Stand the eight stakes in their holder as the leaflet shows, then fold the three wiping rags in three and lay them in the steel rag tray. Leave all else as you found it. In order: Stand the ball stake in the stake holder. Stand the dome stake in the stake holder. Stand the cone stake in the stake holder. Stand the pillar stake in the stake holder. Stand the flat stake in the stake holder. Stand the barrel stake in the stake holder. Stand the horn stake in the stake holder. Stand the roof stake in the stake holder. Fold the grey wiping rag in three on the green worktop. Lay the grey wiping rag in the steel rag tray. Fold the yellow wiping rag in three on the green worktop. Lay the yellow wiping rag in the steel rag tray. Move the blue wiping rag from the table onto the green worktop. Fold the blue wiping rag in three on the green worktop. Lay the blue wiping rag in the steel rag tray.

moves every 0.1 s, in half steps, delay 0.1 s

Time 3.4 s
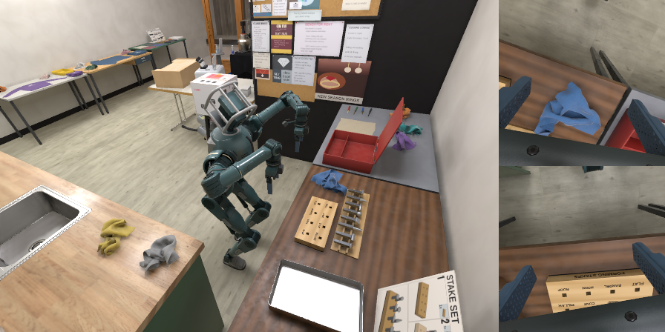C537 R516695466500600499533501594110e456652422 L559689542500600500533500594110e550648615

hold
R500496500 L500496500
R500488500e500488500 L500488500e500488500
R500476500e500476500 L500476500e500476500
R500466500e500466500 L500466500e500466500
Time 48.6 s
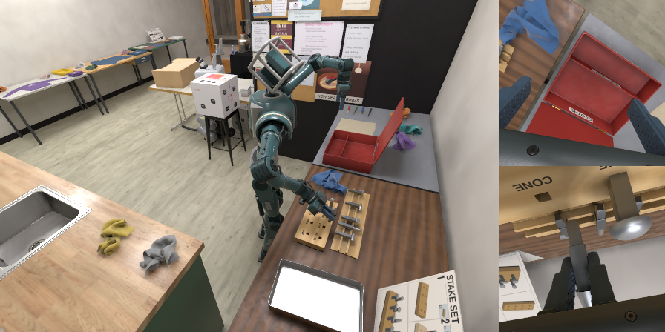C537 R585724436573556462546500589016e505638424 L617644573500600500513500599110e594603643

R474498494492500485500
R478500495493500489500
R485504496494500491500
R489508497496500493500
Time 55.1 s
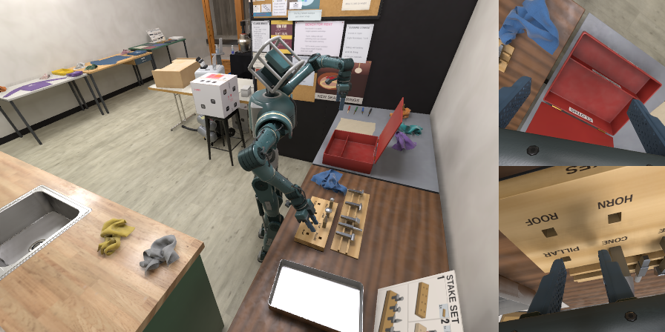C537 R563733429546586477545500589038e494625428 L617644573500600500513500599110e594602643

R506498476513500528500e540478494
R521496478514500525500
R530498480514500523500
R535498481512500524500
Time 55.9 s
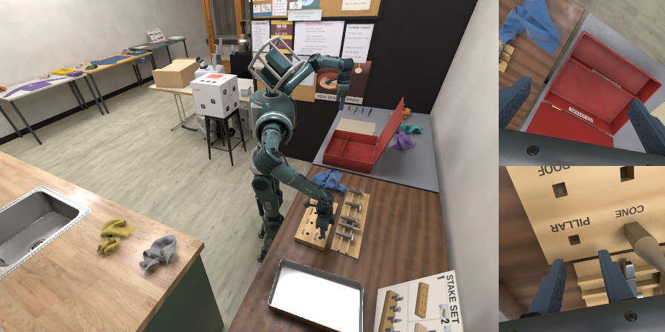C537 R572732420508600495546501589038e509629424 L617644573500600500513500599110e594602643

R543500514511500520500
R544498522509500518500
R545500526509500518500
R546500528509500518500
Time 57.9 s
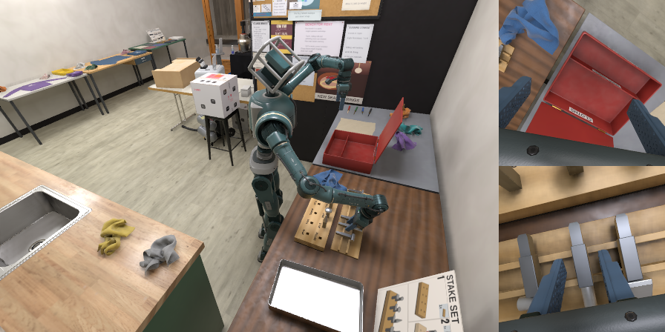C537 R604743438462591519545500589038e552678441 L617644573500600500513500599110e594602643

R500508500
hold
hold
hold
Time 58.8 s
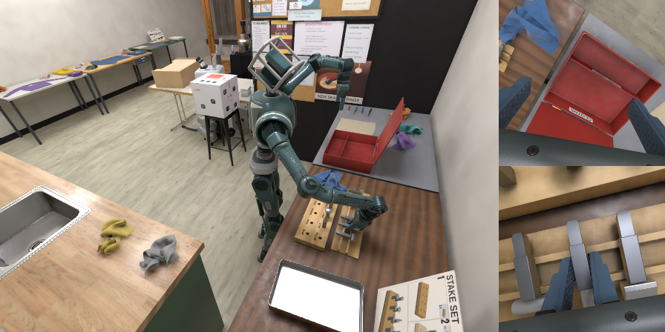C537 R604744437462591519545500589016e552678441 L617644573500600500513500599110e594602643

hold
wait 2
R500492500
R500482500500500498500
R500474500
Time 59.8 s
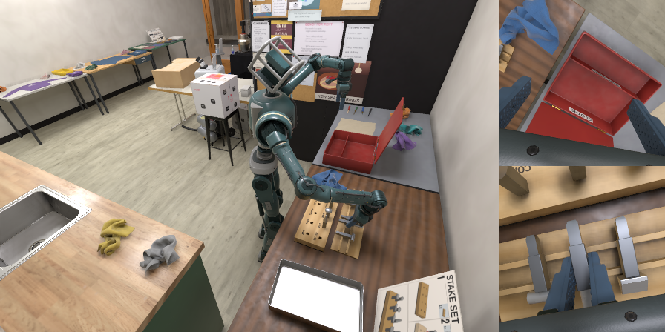C537 R603737437467593517545500589016e548676438 L618644573500600500513500599110e594602643

R481484482489500480500
R474486479488500478500
R474488478488500476500e428460466
R474488478488500474500
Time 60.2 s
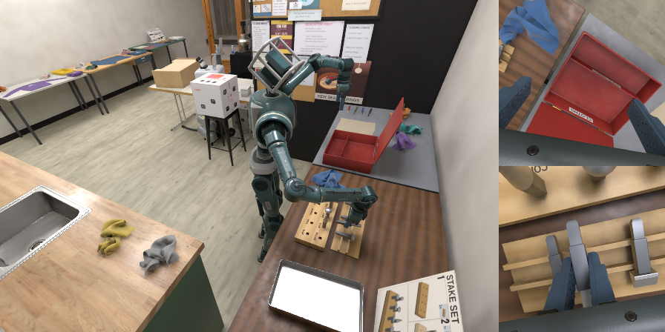C537 R598733432484598508545500589016e532670429 L617644572500600500513500599110e594603643

R472488480488500474500
R472488480488500474500
R474488479488500474500
R475490481486500475500
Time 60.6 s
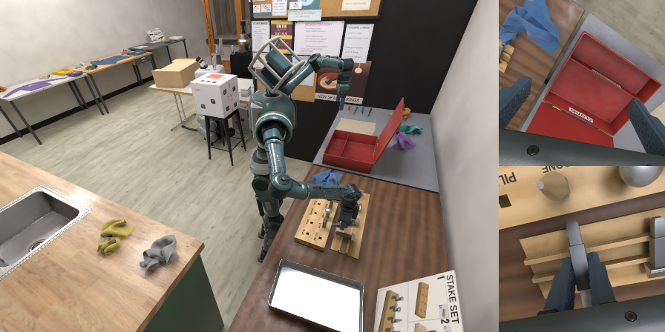C537 R593731428502600499546500589016e520660425 L617644572500600500513500599110e594603643

R475490483486500475500
R475490483488500474500
R475488483487500472500
R475490483485500473500
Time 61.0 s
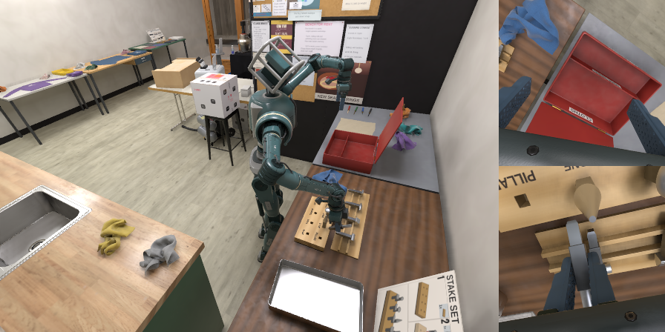C537 R586729423524596487546500589016e511634424 L617644573500600500513500599110e594603643

R475490483485500473500
R476490485487500472500
R477490489487500472500
R476492494485500473500
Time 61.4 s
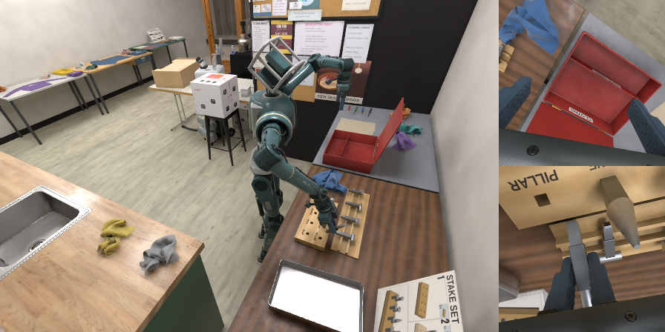C537 R582727420541588479546500589016e508624426 L617644573500600500513500599110e594603643

R479494497485500473500
R481494498485500471500
R479494499485500471500
R481494498485500473500
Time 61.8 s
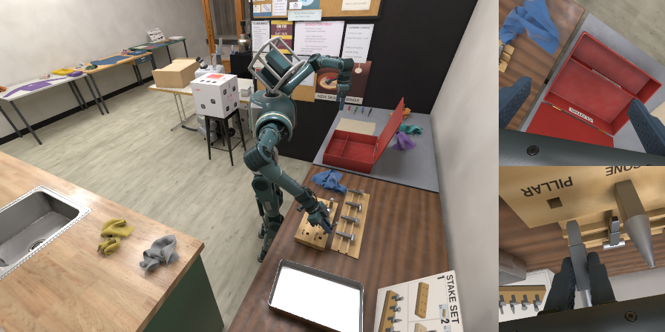C537 R576726419561572469545500589016e497626428 L617644573500600500513500599110e594603643

R482494500486500475500
R484496500488500476500
R485496499488500476500
R486496501489500480500
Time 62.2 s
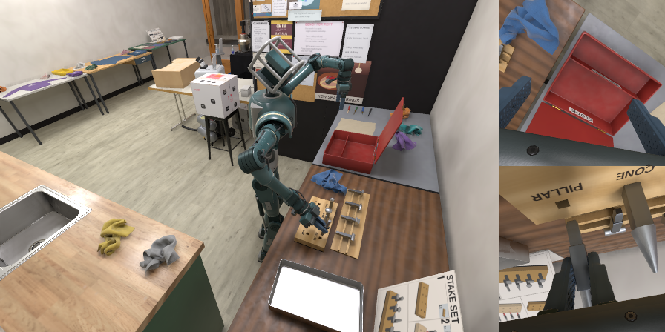C537 R573725419574556462546500589016e493630428 L617644573500600500513500599110e594603643

R488496501489500482500
R491502498492500485500
R494506499495500489500
R496510501496500493500
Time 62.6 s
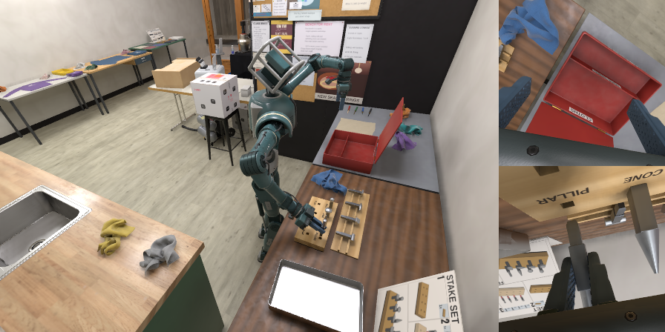C537 R570725419579545460546500589016e495633427 L617644573500600500513500599110e594603643

R498512500497500495500
R498512500
R498508500
R498504500
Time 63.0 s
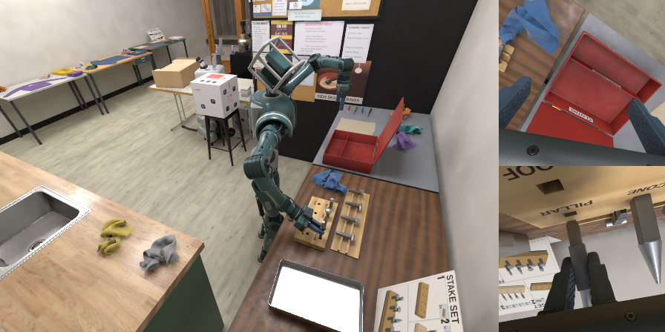C537 R570728419581543459545500589016e498635426 L617644572500600500513500599110e594603643

hold
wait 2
R500500500500500498500
R500502500
R500504500
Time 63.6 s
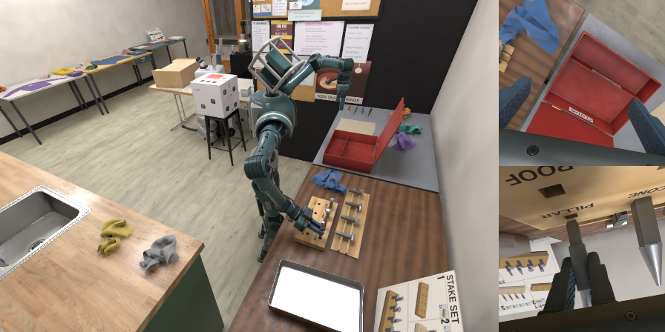C537 R570728419581542459545500589016e499636426 L617644573500600500513500599110e594603643

R500504500
R500506500
R500508500
R500508500
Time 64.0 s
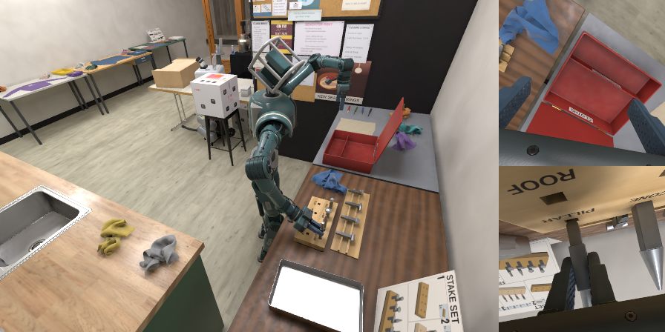C537 R570729419581542459545500589016e499637425 L617644573500600500513500599110e594603643

R500508500
R500508500
R500508500
R498510500
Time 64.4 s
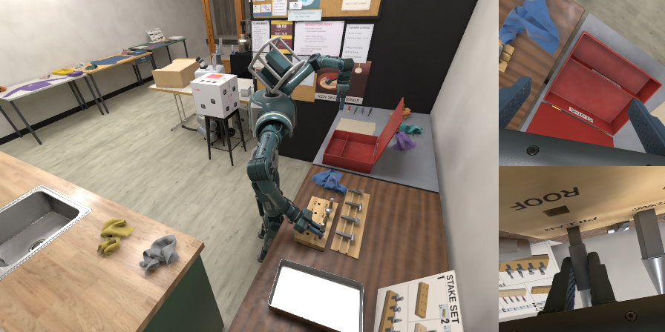C537 R570731419581542459545500589016e501638425 L617644573500600500513500599110e594603643

R498510500
R500508500
R500508500
R500510500
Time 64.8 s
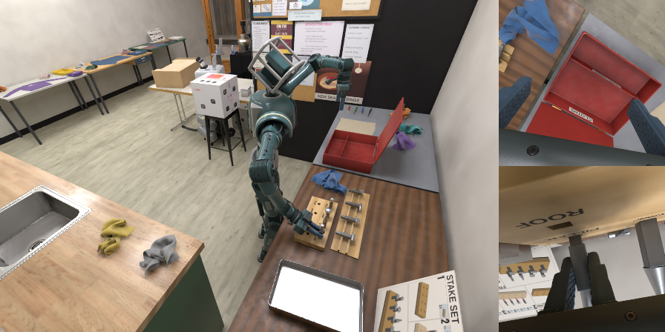C537 R570733419581542459545500589016e503640425 L617644573500600500513500599110e594603643

R500508500
R500506500
R500504500
R500502500
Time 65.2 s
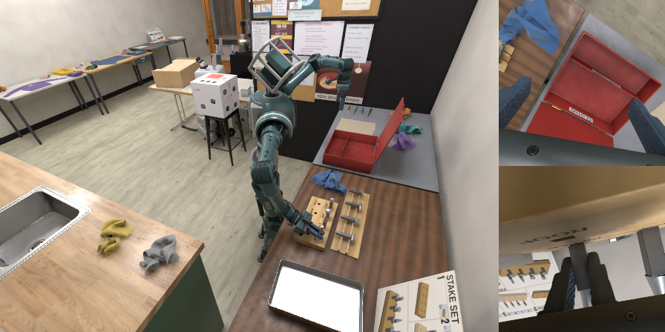C537 R570735419581542459545499589016e504641424 L617644573500600500513500599110e594603643

hold
hold
R500502500500500502522
hold
hold
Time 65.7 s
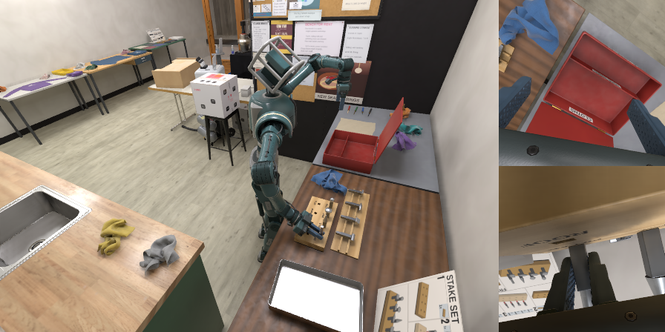C537 R570736419581543459545500589025e504642424 L617644573500600500513500599110e594603643

hold
hold
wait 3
R495498503
R489496507500500502500
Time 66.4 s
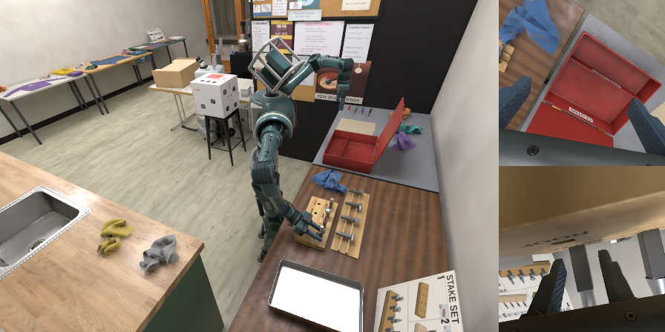C537 R570736419581543459546500589038e504641424 L617644573500600500513500599110e594603643

R486494510501500504500
R484492510503500505500
R482492513504500507500
R481492515504500509500
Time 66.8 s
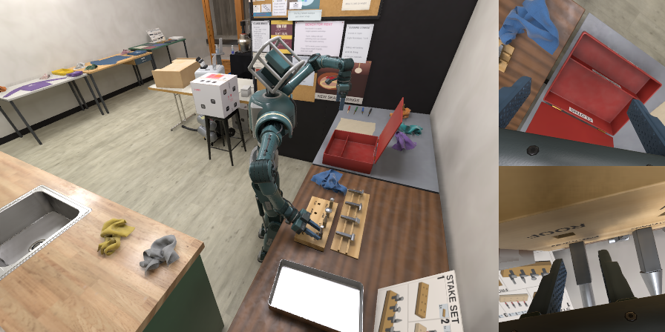C537 R567734421579545459546500589038e502639425 L617644573500600500513500599110e594603643

R483490516507500513500
R484490520508500517500
R487490522511500518500
R489490523511500518500
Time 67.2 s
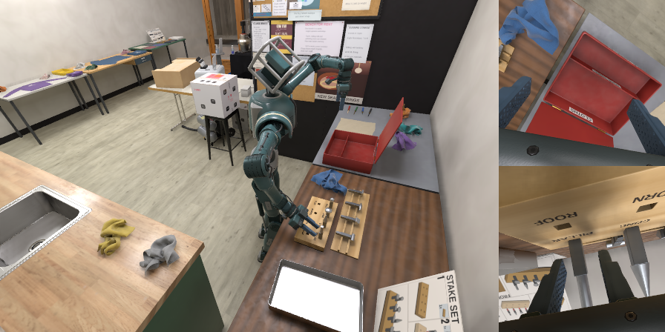C537 R563732425574555462546500589038e497633426 L617644573500600500513500599110e594603643

R498488527512500522500
R508488531512500524500
R514488532514498523500
R516488531514500525500
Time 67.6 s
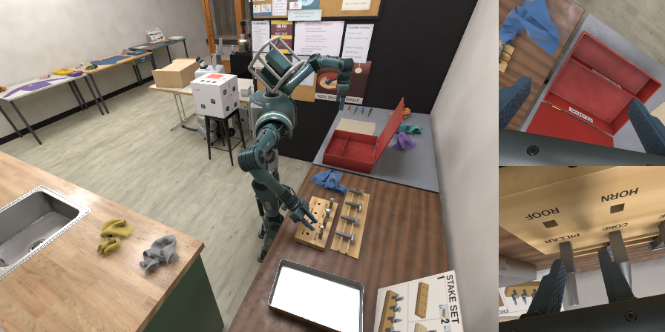C537 R562730430564569467546500589038e493627429 L617644573500600500513500599110e594603643

R518488533512500526500
R517488535512500526500
R517488535514500525500
R516488533515500527500
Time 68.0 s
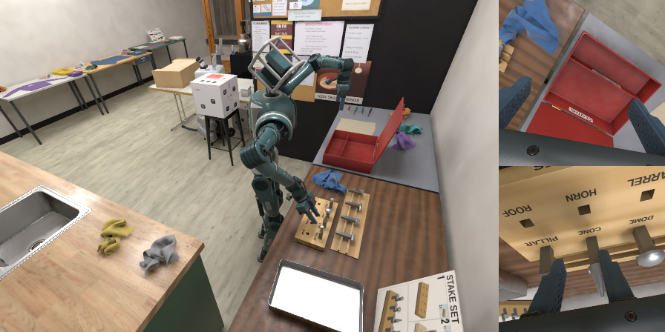C537 R566727438549583474546501589038e497623428 L617644573500600500513500599110e594603643

R514488534515500527500
R514488534514500525500
R516488533514500525500
R518488533512500526500
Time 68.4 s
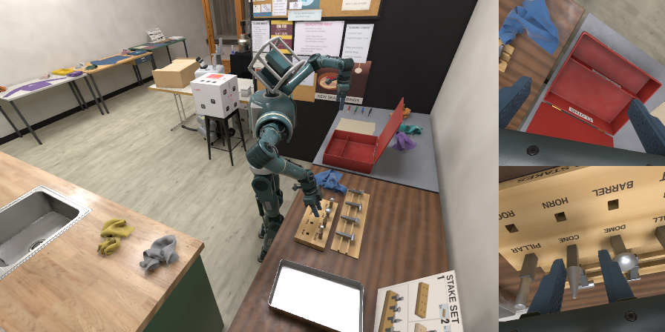C537 R570723446529594485545500589038e503624427 L617644573500600500513500599110e594603643

R526488533512500522500
R537490532511500520500
R545490532511500518500
R549492531510500516500
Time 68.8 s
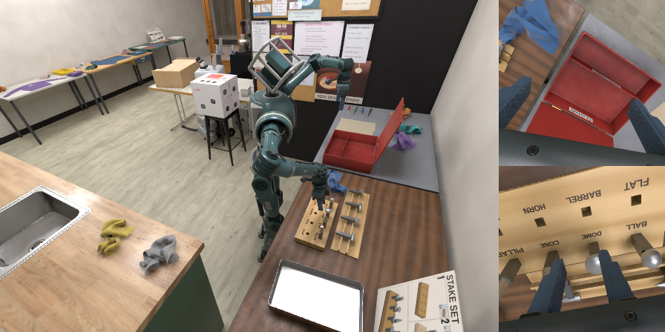C537 R575721453515599492545500589038e508633424 L617644573500600500513500599110e594603643

R551492531508500517500
R551492531508500517500e565588507
R551492531508500517500e571574514
R551494531508500515500
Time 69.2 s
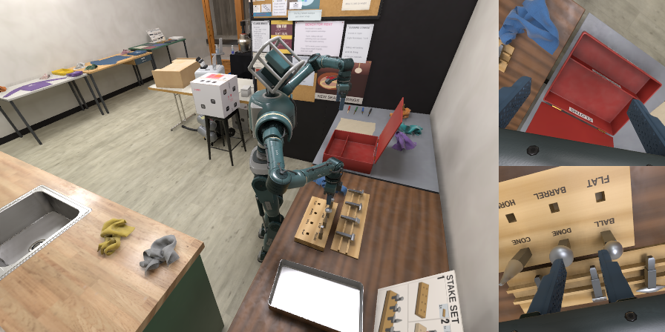C537 R586719460502600500545500589038e520654424 L617644573500600500513500599110e594603643

R551502533507502513500
R552510535505502513500
R550516537505500513500
R551518539505500511500
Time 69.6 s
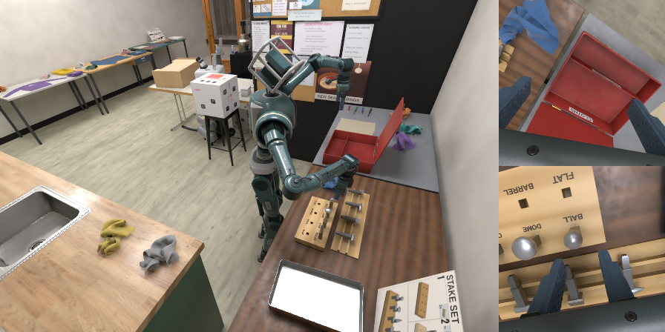C537 R598719468490599505546500589038e536667430 L617644573500600500513500599110e594602643

R551518539507500511500
R550518537507500511500
R550516537505500511500
R552516537504500509500
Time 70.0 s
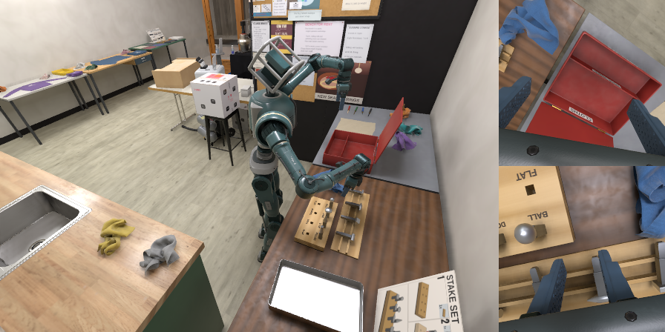C537 R609723477481598510545500589038e551675439 L617644573500600500513500599110e594602643

R552516537506500509500
R548518538507500511500
R545516534506500509500
R543514533504500509500
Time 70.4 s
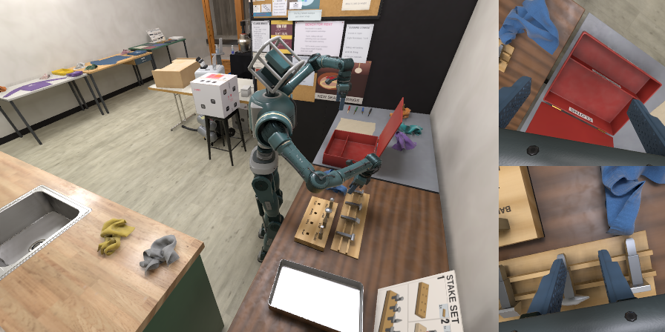C537 R620727485472595514545500589038e565678450 L617644573500600500513500599110e594602643

R541514531504500509500
R540514527504502507500
R534514523503502505500
R528516520503500505500
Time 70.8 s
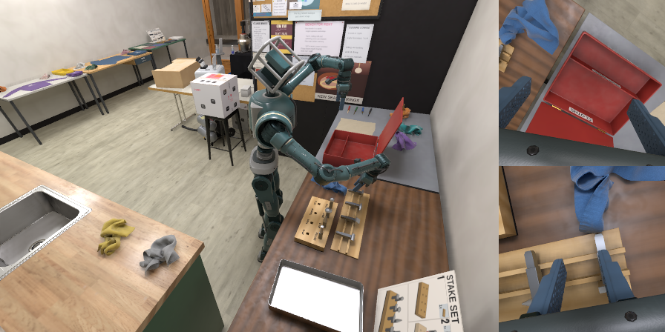C537 R629730492465592517545500589038e575677462 L617644573500600500513500599110e594602643

R520524514
R513528509502500501500
R505530503
R502530501
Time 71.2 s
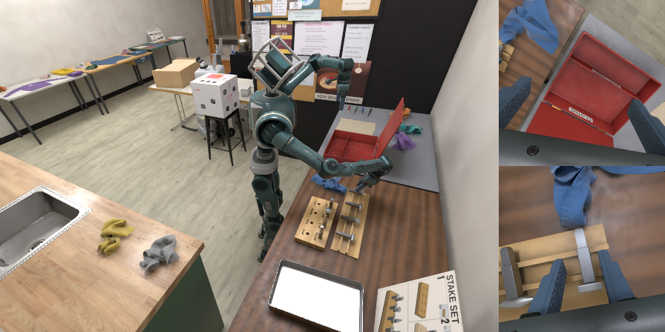C537 R633735496462590519545500589038e581676470 L617644573500600500513500599110e594602643

R500528500
R500526500
R500522500
R500516500
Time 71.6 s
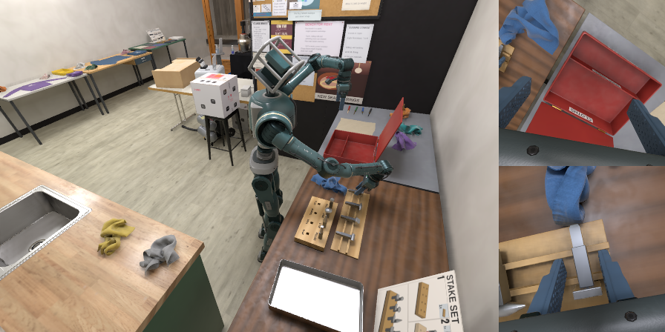C537 R633741496462590520545500589038e581678473 L617644573500600500513500599110e594602643

R500512500
R500510500
R500506500
hold
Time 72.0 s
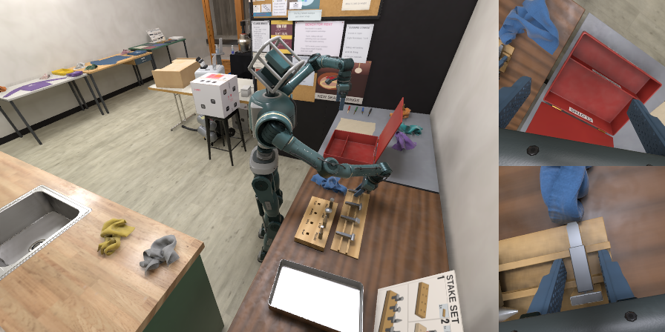C537 R633744496462590520545500589038e581678474 L617644573500600500513500599110e594602643

hold
R500500500500500500462
hold
hold
hold
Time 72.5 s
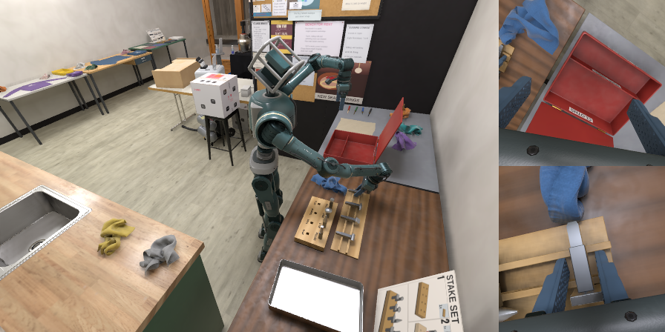C537 R633744496462590519545500589027e581678474 L617644573500600500513500599110e594602643

hold
hold
hold
hold
R500494500500500498500
